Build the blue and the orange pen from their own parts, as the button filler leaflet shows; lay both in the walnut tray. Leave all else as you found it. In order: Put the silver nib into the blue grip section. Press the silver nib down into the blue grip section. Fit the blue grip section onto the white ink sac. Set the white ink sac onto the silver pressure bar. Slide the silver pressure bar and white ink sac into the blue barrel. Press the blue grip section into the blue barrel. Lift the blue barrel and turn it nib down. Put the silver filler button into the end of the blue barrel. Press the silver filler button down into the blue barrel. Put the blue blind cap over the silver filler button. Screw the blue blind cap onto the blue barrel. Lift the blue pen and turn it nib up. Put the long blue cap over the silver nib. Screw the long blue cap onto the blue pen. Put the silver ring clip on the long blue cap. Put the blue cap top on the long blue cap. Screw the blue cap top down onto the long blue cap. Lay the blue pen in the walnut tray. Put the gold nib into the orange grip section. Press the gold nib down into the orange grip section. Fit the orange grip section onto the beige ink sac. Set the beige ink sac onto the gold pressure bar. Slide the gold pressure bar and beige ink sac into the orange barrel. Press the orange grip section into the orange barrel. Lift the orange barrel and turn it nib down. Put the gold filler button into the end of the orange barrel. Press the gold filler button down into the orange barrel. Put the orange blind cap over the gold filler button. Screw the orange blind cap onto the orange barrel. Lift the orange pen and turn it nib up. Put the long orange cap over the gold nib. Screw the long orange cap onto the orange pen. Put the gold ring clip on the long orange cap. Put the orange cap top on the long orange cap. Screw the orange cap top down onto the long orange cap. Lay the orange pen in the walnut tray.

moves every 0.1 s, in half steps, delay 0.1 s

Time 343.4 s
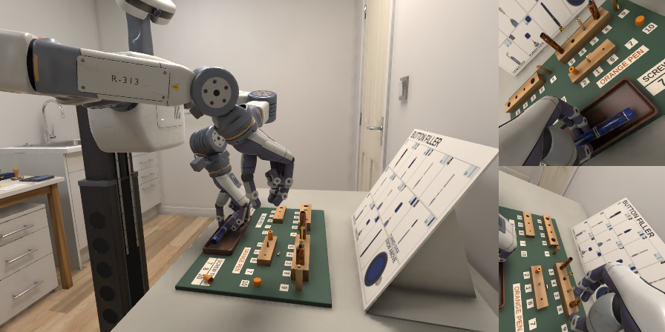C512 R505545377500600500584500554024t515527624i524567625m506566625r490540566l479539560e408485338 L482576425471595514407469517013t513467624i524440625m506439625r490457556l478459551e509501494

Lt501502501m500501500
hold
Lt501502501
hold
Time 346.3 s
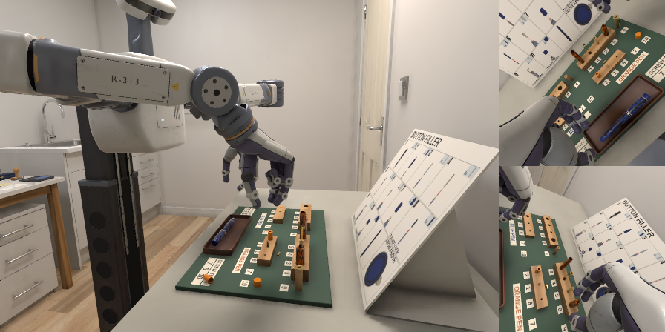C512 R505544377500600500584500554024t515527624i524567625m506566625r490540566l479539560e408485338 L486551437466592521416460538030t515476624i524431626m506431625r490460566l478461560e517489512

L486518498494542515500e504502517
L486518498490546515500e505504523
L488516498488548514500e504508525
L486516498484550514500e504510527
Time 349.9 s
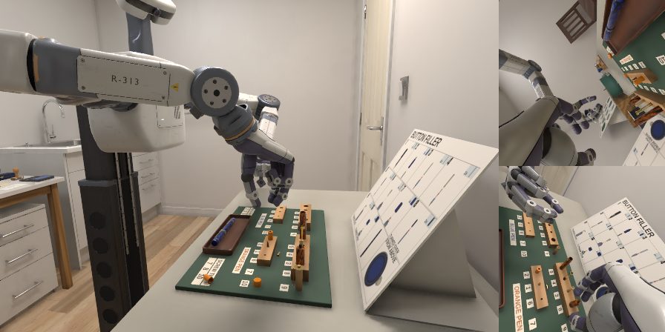C512 R505545377500600500584500554024t515527624i524567625m506566625r490540566l479539560e408485338 L515540426560502420580501560030t515476624i524431626m506431625r490460566l478461560e515502553

L500500500
hold
hold
hold
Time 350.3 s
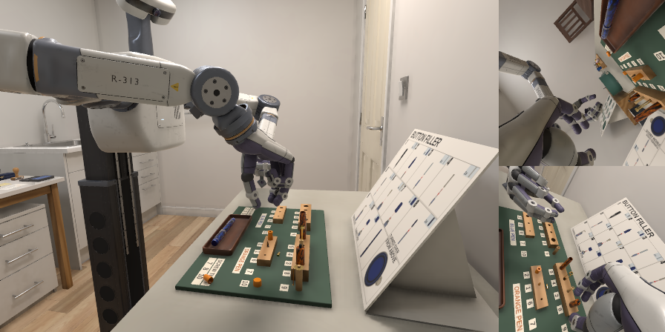C512 R505545377500600500584500554024t515527624i524567625m506566625r490540566l479539560e408485338 L515540426561500421579500561030t515476624i524431626m506431625r490460566l478461560e515502553

Rt500498501i499503501m500499499
Rt500488503i498514503m499488491
Rt500474502i495528502m499479473
Rt500467499i495532498m499480459
Rt500472496i494524495m501492463
Ri495512496m501498480
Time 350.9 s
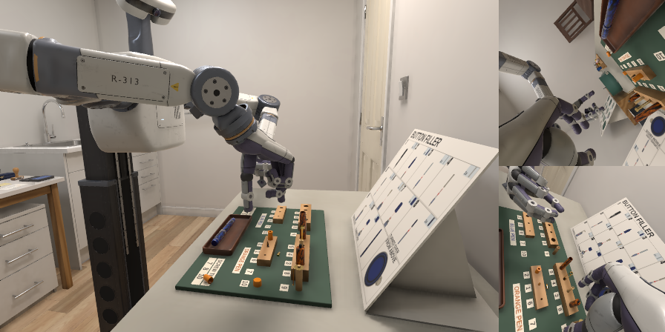C512 R505545377500600500584500554051t515504627i520594627m505545598r490540566l479539560e408485338 L515540426561500421579500561030t515476624i524431626m506431625r490460566l478461560e515502553

Ri497505498m501499493
Rm500499496
hold
Rt500501501i500497501
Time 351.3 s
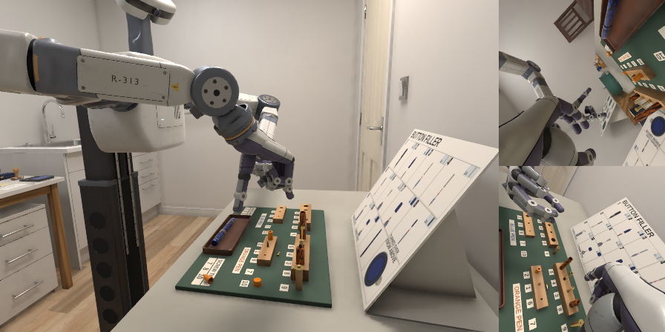C512 R505545377500600500584500554072t515488623i515606623m506543577r490540566l479539560e408485338 L515540426561500421579500561030t515476624i524431626m506431625r490460566l478461560e515502553

R501502510500506500500t501512502i500482502
R502504529500516500500
R504514545500530502500t500514501i500487500
R506526557500544502500t500508500i500489500
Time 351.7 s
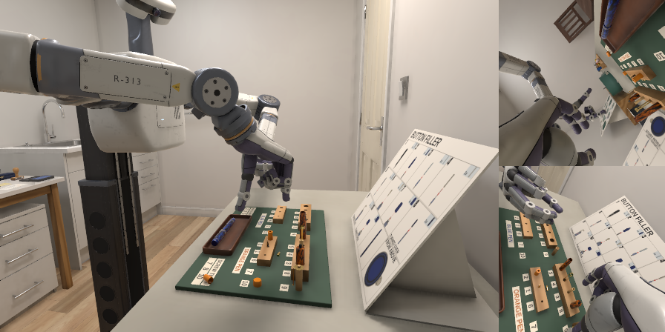C512 R505545381500600500588500547054t515497625i515589626m506543575r490540566l479539560e410485338 L515540426561500421579500561030t515476624i524431626m506431625r490460566l478461560e515502553

R505536563500552500500i500488500
R506552557500556500500t500503498i500488500
R505570547500562500500t500509500i500488500e568542508 Le500500502
R507576537500562498500t500512500i500488500e569562514
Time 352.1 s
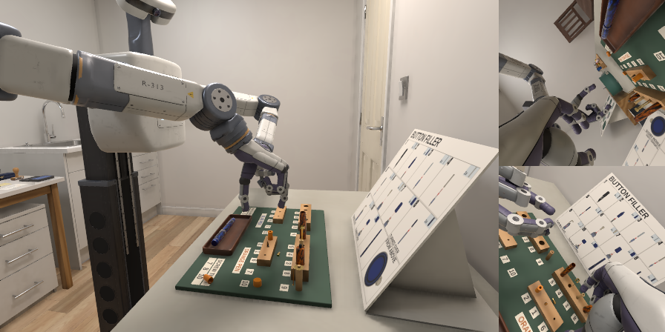C512 R506553392499600500599501516041t515504624i515577625m506543575r490540566l479539560e418486338 L515540426561500421579500561030t515476624i524431626m506431625r490460566l478461560e515502553

R504576525501552496500t500511500i500488500
R504562515501534496500t500510500i500494500
R501540506500516500500t500510500i500494500
R500522502t500511500
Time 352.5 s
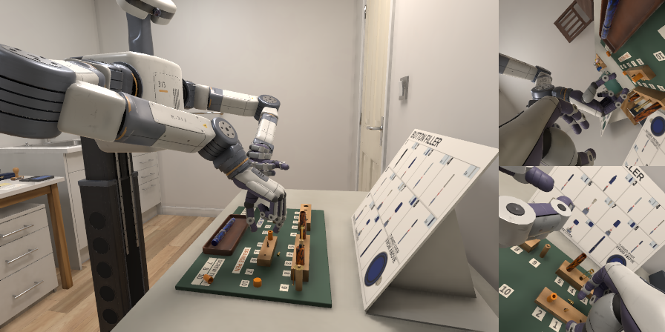C512 R507568398500600500598500480021t515517625i515564626m506543575r490540566l479539560e430497341 L515540426561500421579500561030t515476624i524431626m506431625r490460566l478461560e515502553

Rt500512500
Rt500503499i501496499m500500499
Rt500507498i501491497m500500498r500500498l500501498
Rt500501499i500499499m500501500r500500499l501500500
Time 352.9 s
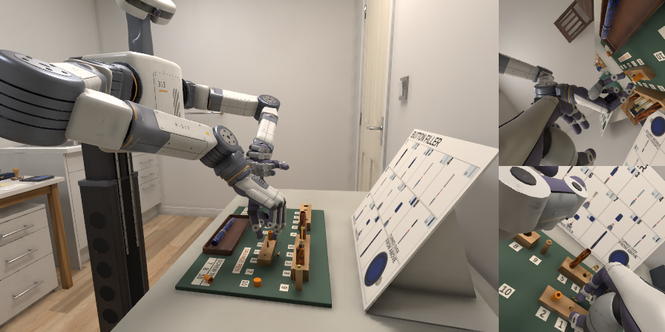C512 R507571398500600500598500478007t515530625i516560626m506543575r490540566l479539560e431499341 L515540426561500421579500561030t515476624i524431626m506431625r490460566l478461560e515502553

Rt501508498i501495498m500500499r500500499l501500499
Rt501513496i502491496m500500497r500500497l500500498
Rt501516495i502486494l501500497
Ri502490496m500500497r500500497
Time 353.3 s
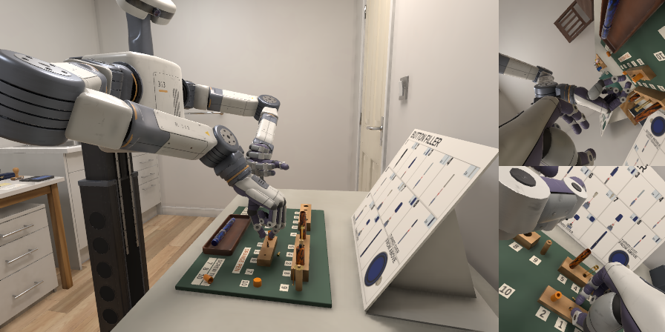C512 R507571398500600500598500478000t516537622i517552622m506543573r490540564l479539558e431499341 L515540426561500421579500561030t515476624i524431626m506431625r490460566l478461560e515502553

Rt500502500i500499500m500500497r500500497l501501498
Rt499492503i498511504m500500504r500500504l500500503
Rm500499504r500501504l500500503
Rm500500504l500500503
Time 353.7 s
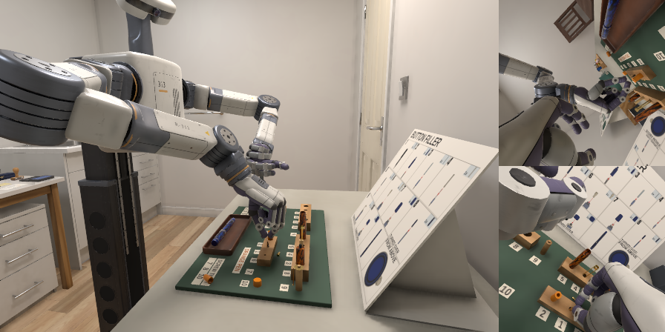C512 R507571398500600500598500478001t515534624i516558625m506543573r490540565l479539558e431499341 L515540426561500421579500561030t515476624i524431626m506431625r490460566l478461560e515502553

Rt500498501r500500501l500500502
R500504500l500500501
R498510500
R498514502i500501500
